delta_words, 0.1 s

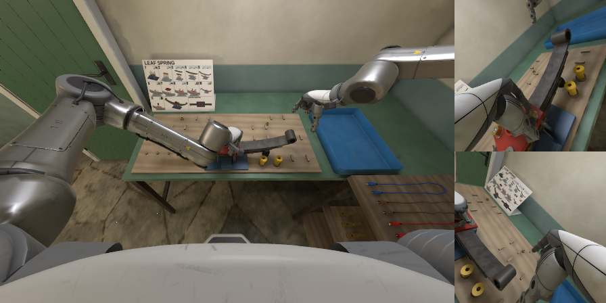R 294 414 442, 0 100 0, -34 0 94, 69, tips 9 -7 133, 16 109 135, 7 47 81, -11 43 71. L 32 545 394, 2 100 4, -46 4 -89, 3, tips 17 -37 122, 18 -66 123, 7 -47 74, -11 -44 65. Base. Head 0 55. Camera 691, 0 82 57, 100 0 0

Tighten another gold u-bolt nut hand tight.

R right 0 open 1t500500500m500500500r500500500 L right 0 cw 8 close 3t503472487i506526484m500500497r500499497 B500500500
